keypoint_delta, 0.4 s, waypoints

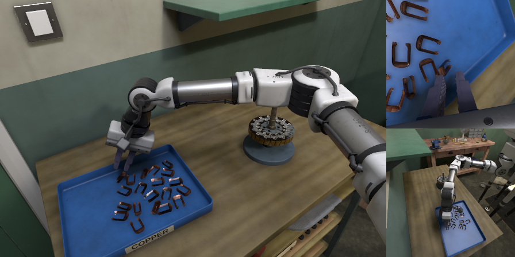R -215 465 496, -42 91 -6, -90 -42 -10, 17. Base. Camera 522, -3 58 81, 100 5 0

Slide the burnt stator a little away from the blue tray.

R574467497519504517516509525 B500500500
